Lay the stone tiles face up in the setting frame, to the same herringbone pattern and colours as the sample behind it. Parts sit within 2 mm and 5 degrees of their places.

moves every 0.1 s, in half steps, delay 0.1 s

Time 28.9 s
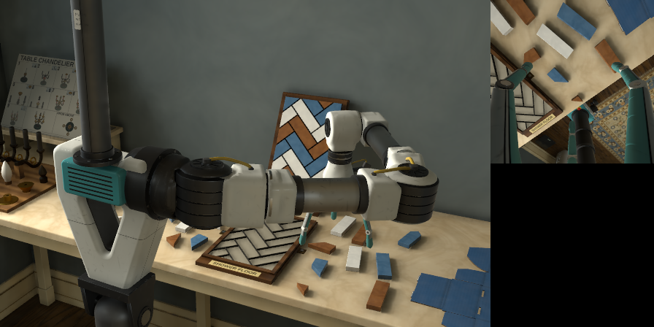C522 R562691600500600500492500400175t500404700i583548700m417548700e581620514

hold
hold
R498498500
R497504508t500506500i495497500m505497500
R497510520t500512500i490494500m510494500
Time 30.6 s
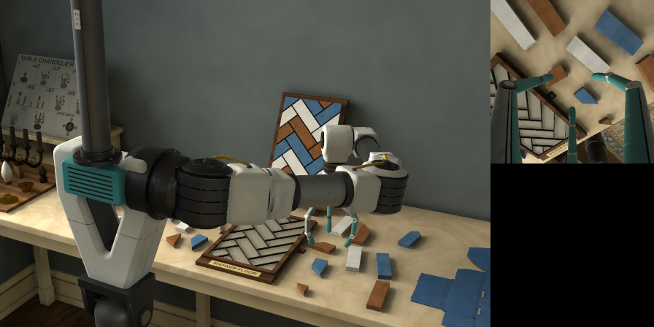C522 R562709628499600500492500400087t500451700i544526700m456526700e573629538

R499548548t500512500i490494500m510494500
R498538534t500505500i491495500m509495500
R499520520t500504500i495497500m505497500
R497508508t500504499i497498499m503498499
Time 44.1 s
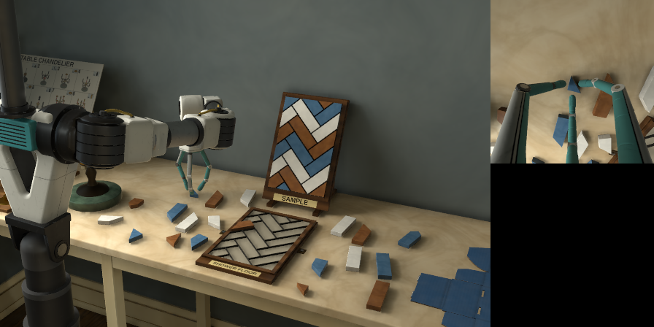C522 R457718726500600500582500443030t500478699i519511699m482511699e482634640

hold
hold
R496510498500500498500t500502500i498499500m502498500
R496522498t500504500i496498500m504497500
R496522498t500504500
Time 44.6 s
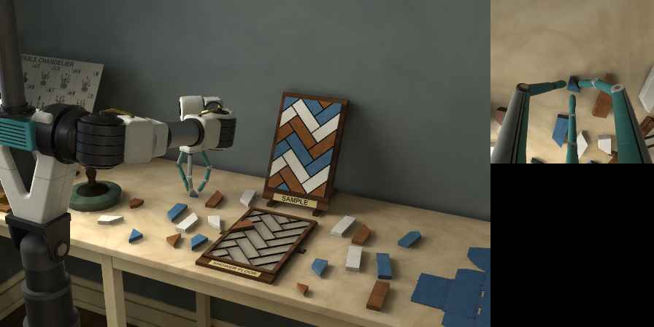C522 R458719725500600500582500443028t500480699i518510699m483510699e482634640

Rt500504500i496498500m504498500
Rt500504500i496498500m504498500
Rt500504500i496498500m504498500
Rt500499500i500499500m501500500
Rt500504498i494496497m507496497
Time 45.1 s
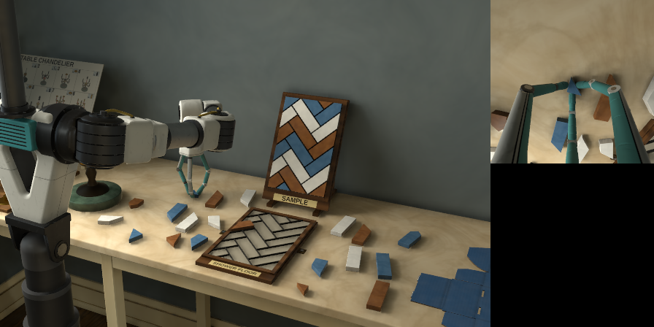C522 R457722725500600500582500443018t500485700i514508700m487507700e482635640

Rt500510496i487492494m513492494
Rt500514495i483491493m517490493
Rm516491494
R498496498
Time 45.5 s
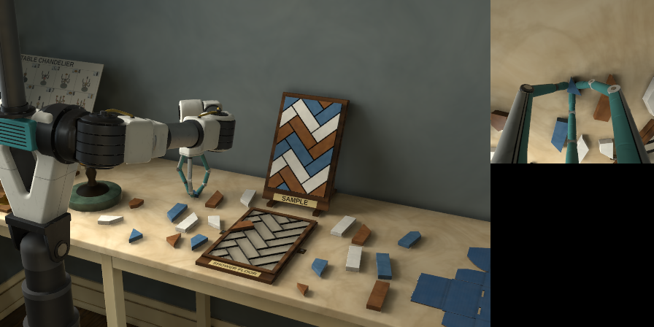C522 R457722725500600500582500443015t500486698i513507699m489506699e482635640

R498490498i484490494
R498480498500502500500
R501460492500506500500
R504444478500516500500
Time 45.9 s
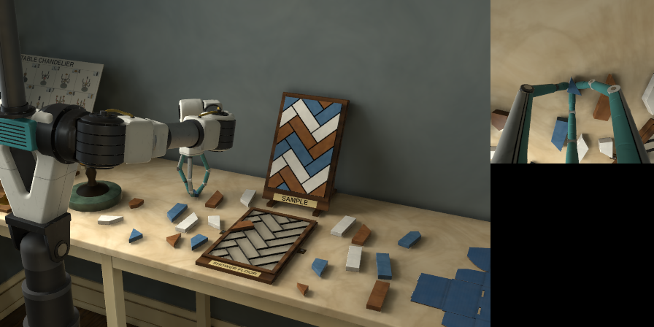C522 R458721725500600500582500443014t500486698i513507699m489506699e482635640

R516440439500540500500
R531448400500566500500
R544466369500584500500
R547482355498594500500
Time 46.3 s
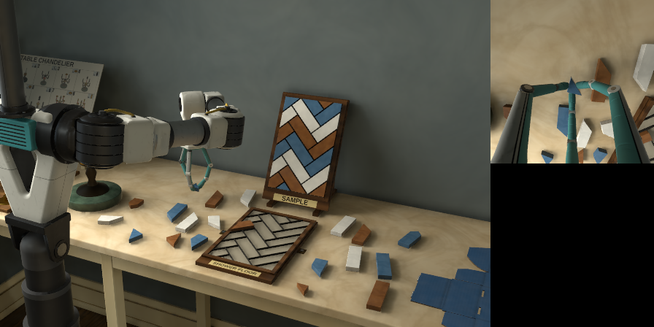C522 R460712717501600501570500429014t500486698i513507699m489506699e491631633

R545494351498598502500
R545496351498600502500
R545496351498600500500t500511497m516492494
R547498349498600500500
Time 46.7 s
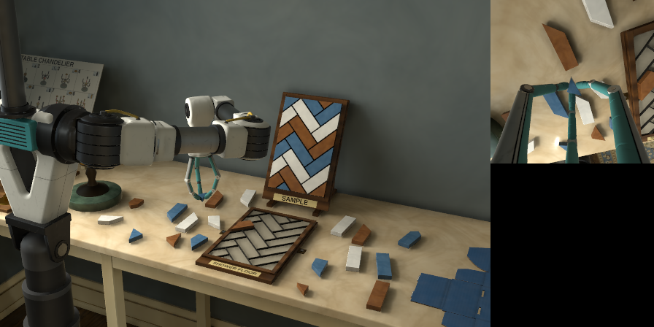C522 R468710693500600501523501403014t500486698i513507699m489506699e506631613

R547498351498600500500
R547498351498600502500
R545498351498600502500
R545498351498600500500
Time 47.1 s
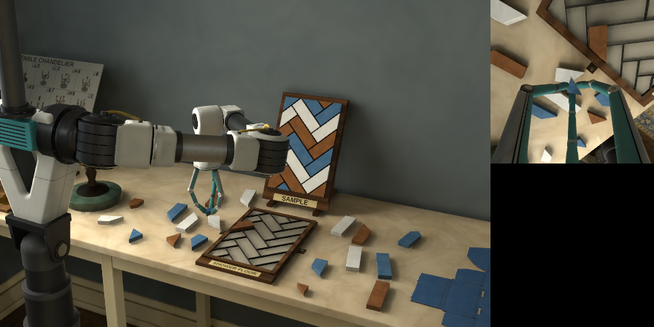C522 R476710668501600501466501406014t500486698i513507699m489506699e516630589

R545498351498600500500
R547498351498600500500i483490493
R547504351498600502500
R544510357498596502500
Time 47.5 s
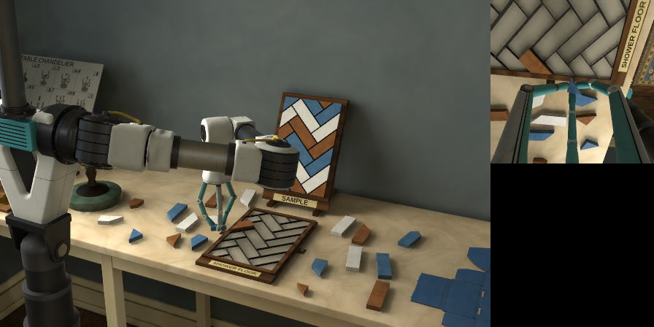C522 R484710643500600500420501440014t500486698i513507699m489506699e519627562

R535514382498578500500
R524514416498558500500
R513510453
R506504478498516500500
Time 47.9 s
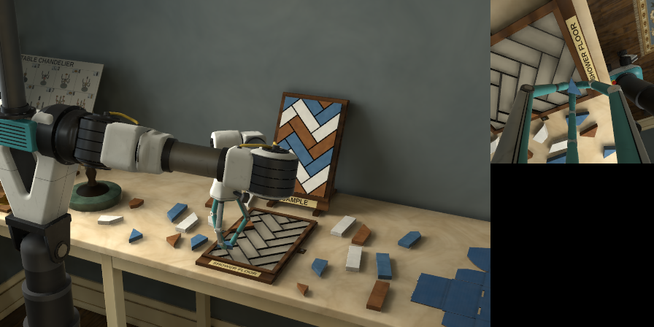C522 R490712624500600500402500480014t500486698i513507699m489506699e516622540

hold
hold
hold
hold
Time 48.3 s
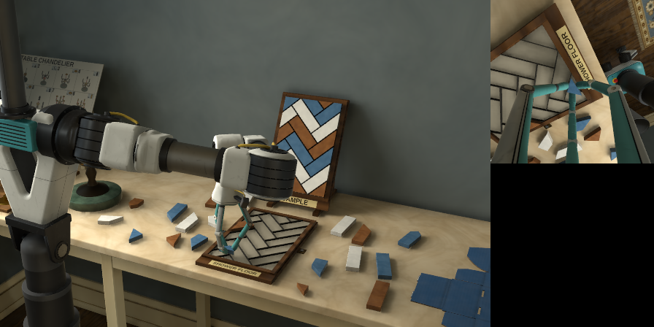C522 R492713620500600499400500491014t500486698i513507699m489506699e515621537

R494504500
R492510501502500498500
R492516501
R494516500
R496516500
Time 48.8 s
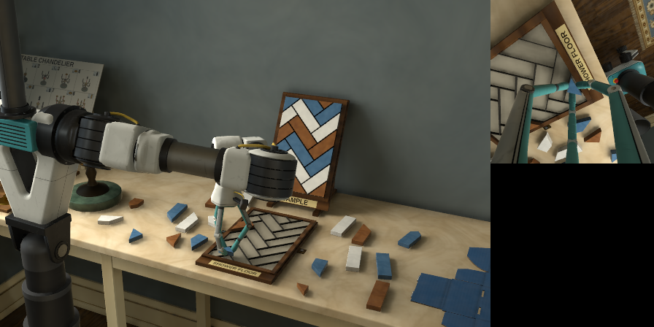C522 R491715620500600500400500490014t500486698i513507699m489506699e516621538

R496514500
hold
hold
Ri483491493
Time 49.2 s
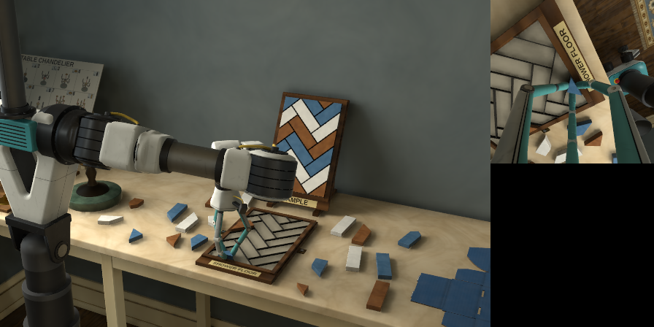C522 R491718620500600500400500491014t500486698i513507699m489506699e516622538

R498500500
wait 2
Rt500506498i491496497m508496497
R498498500t500499500i500500501m500500501
Ri501500500m499500500
Rt500499500i501501500m499501500
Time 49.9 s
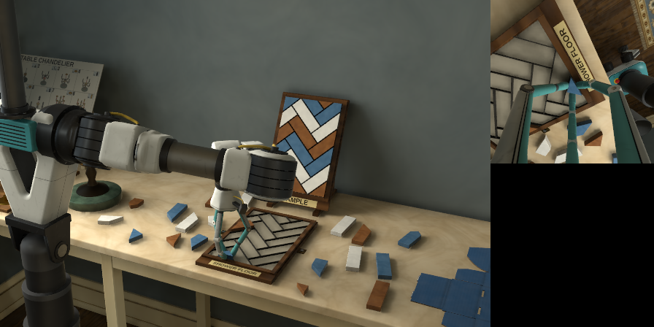C522 R491718620500600500400500490016t500485699i513507699m488507699e516622538

R496498498t500498500i502501500m499501499
R496494498t500497500i503501500m498501500
R496488498t500491500i509505500m491505500
R496478500t500491500i509506500m491506500
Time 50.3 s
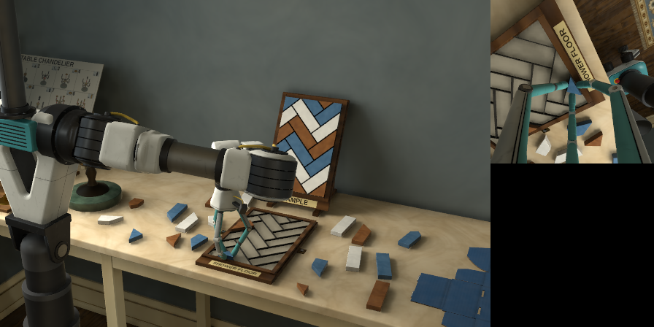C522 R491718620500600500400500490021t500482699i515508699m486508699e516622538

R492466503500498500500i506504500m493504500
R479460509500494500500t500498501i502501501
R446466524500480500500
R411480538500466500500e513520569
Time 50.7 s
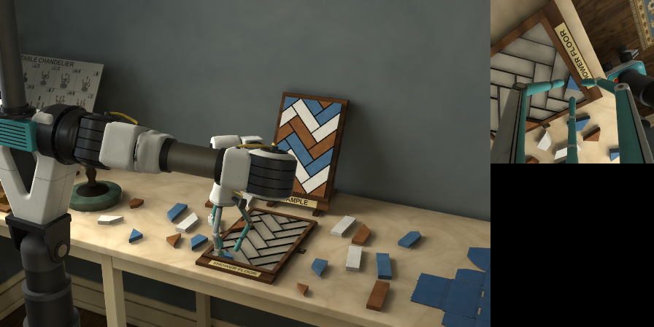C522 R490713620500600500401500489041t500473699i524514699m477513699e516621538

R384492550500456500500e517528599
R372496555498452500500
R368496557500450500500
R368496555500450500500
